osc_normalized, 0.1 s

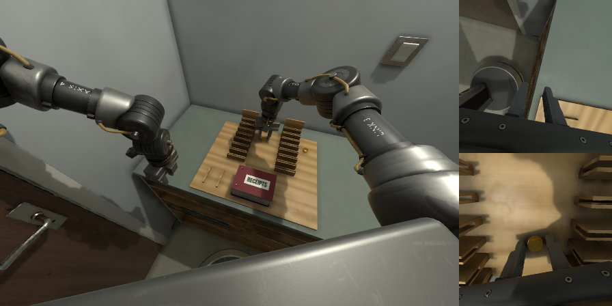R 657 -297 28, 0 0 -100, 26 96 0, 35. L 451 160 110, 7 12 -99, 87 -50 0, 26. Base. Camera 125 -14 611, 62 -11 -78, -18 -98 0

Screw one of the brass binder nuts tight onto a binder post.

[0.000, 0.000, 0.000, 0.000, 0.000, 0.000, 0.36, 0.000, 0.000, 0.000, 0.000, 0.000, 0.000, 0.53, 0.000, 0.000, 0.000]
